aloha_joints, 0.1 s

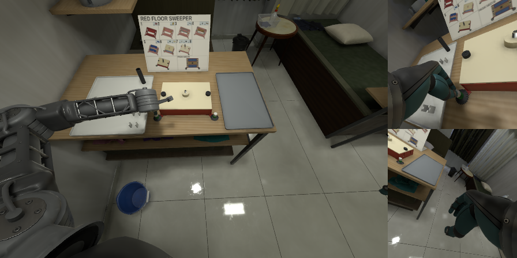R joints 64 97 -49 120 96 -64 8, 451 -408 1076, 0 0 -100, 95 30 0, 36, tips 15 21 124, 24 72 126, 6 72 125, -10 41 66. L joints 56 75 -65 124 43 -98 106, 465 400 900, 0 -1 -100, -49 -87 0, 0, tips 15 -40 125, 16 -56 126, 6 -44 74, -10 -41 66. Torso joints 297. Base. Head 29 61. Camera 217 32 1443, 42 23 -88, 49 -87 0
[0.970, 1.309, -1.141, 2.159, 0.746, -1.711, 1.851, 0.00, 0.015, -0.040, 0.125, 0.016, -0.056, 0.126, 0.006, -0.044, 0.074, -0.010, -0.041, 0.066, 1.123, 1.701, -0.863, 2.100, 1.669, -1.125, 0.144, 0.37, 0.015, 0.021, 0.124, 0.024, 0.072, 0.126, 0.006, 0.072, 0.125, -0.010, 0.041, 0.066, 0.297, 0.000, 0.000, 0.000, 0.509, 1.071]

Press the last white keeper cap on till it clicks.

[0.966, 1.308, -1.143, 2.157, 0.743, -1.708, 1.853, 0.00, 0.015, -0.043, 0.125, 0.017, -0.051, 0.126, 0.006, -0.044, 0.074, -0.010, -0.041, 0.065, 1.123, 1.701, -0.863, 2.100, 1.669, -1.126, 0.144, 0.38, 0.015, 0.021, 0.124, 0.024, 0.072, 0.126, 0.006, 0.073, 0.125, -0.010, 0.040, 0.065, 0.297, 0.000, 0.000, 0.000, 0.509, 1.071]
